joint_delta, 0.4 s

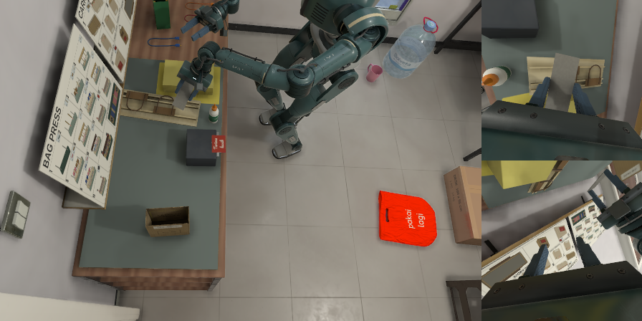R joints 76 38 -94 110 -12 -49 -71, 586 -40 220, 90 41 -13, -37 89 26, 55. L joints 91 25 -96 68 73 -68 -76, 661 162 147, 43 4 -90, 76 -56 33, 44. Torso joints 386. Base. Camera 828 885 1259, -23 -34 -91, -94 32 12

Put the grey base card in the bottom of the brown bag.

R519414555437545604559476 L557606541626496571558497 T498 B500500500
